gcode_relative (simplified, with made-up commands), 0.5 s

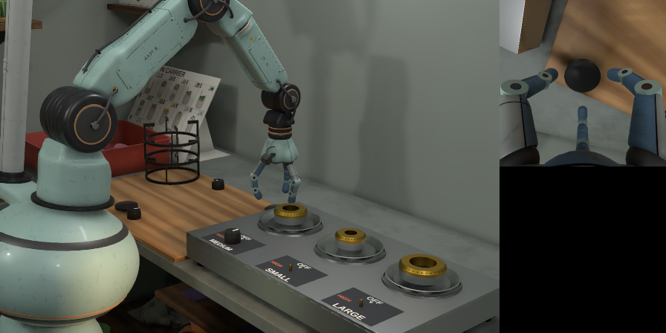R 518 20 68, -1 0 -100, 1 100 0, 84, tips 0 -50 147, 43 25 147, -43 24 147. Base. Camera -638 -1339 673, 59 75 -29, 79 -61 1

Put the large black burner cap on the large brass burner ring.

G91 G1 X0.0 Y0.5 Z-2.9 A0.0 B0.0 C0.0 S84.3
